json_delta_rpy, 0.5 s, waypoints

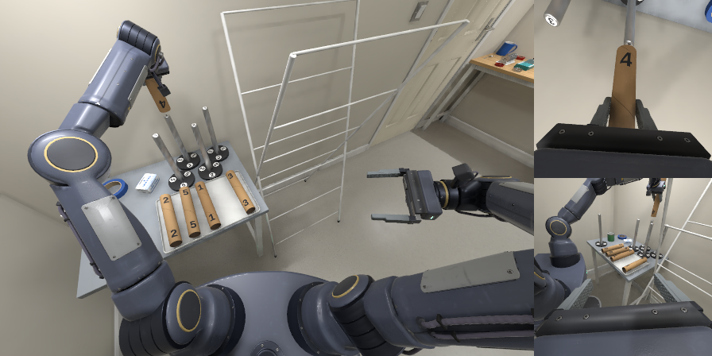R 307 -287 1020, 24 91 -33, 97 -19 17, 110. L 718 387 1138, 64 44 -63, -57 82 -1, 41. Camera 49 -2 1419, 62 -1 -78, -2 -100 0

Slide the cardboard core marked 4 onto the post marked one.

{"right": {"position": {"x": -0.1, "y": -0.3, "z": -0.1}}, "left": {"position": {"x": 2.1, "y": 4.6, "z": -185.5}, "rotation": {"roll": 0.6, "pitch": 0.3, "yaw": -0.5}, "grip": 0.35}}
